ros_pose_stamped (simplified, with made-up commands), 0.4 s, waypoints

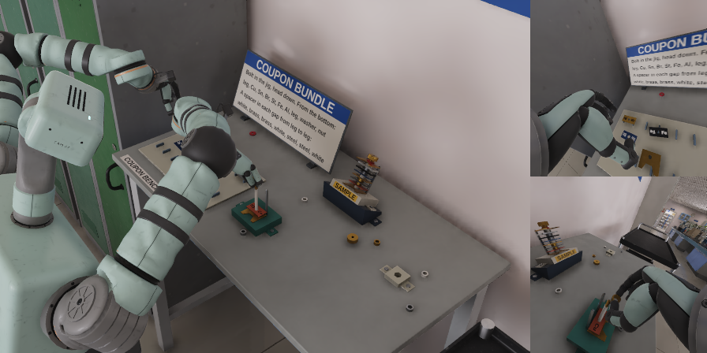R 571 1 108, 41 -2 -91, 0 -100 3, 4, tips 15 27 91, 15 49 92, 6 37 56. L 567 313 154, 29 -24 -93, -64 -77 1, 35, tips 13 -6 94, 13 -72 95, 5 -36 62. Base. Camera -45 -854 937, 48 63 -61, 80 -60 0
right_pose: {position: {x: 0.5706, y: 0.0014, z: 0.1083}, orientation: {x: 0.977, y: 0.005, z: 0.212, w: 0.013}}
right_gripper: {position: 0.0037}
right_thumb: {thumb_x: 0.0152, thumb_y: 0.0268, thumb_z: 0.0906}
right_index: {index_x: 0.0151, index_y: 0.0494, index_z: 0.0917}
right_middle: {middle_x: 0.0057, middle_y: 0.0369, middle_z: 0.0563}
left_pose: {position: {x: 0.5668, y: 0.3126, z: 0.1538}, orientation: {x: 0.924, y: -0.330, z: 0.179, w: 0.068}}
left_gripper: {position: 0.0354}
left_thumb: {thumb_x: 0.0129, thumb_y: -0.0064, thumb_z: 0.0935}
left_index: {index_x: 0.0125, index_y: -0.0724, index_z: 0.0945}
left_middle: {middle_x: 0.0054, middle_y: -0.0362, middle_z: 0.0620}
base: {forward: 0.0000, left: 0.0000, turn_left: 0.000}

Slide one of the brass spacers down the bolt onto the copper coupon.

right_pose: {position: {x: 0.5791, y: 0.0009, z: 0.0971}, orientation: {x: 0.977, y: 0.007, z: 0.211, w: 0.017}}
right_gripper: {position: 0.0002}
right_thumb: {thumb_x: 0.0151, thumb_y: 0.0290, thumb_z: 0.0890}
right_index: {index_x: 0.0152, index_y: 0.0470, index_z: 0.0907}
right_middle: {middle_x: 0.0056, middle_y: 0.0369, middle_z: 0.0554}
left_pose: {position: {x: 0.5672, y: 0.3130, z: 0.1538}, orientation: {x: 0.924, y: -0.331, z: 0.179, w: 0.068}}
left_gripper: {position: 0.0358}
left_thumb: {thumb_x: 0.0139, thumb_y: -0.0065, thumb_z: 0.0940}
left_index: {index_x: 0.0120, index_y: -0.0728, index_z: 0.0948}
left_middle: {middle_x: 0.0054, middle_y: -0.0362, middle_z: 0.0621}
base: {forward: -0.0002, left: -0.0008, turn_left: -0.001}
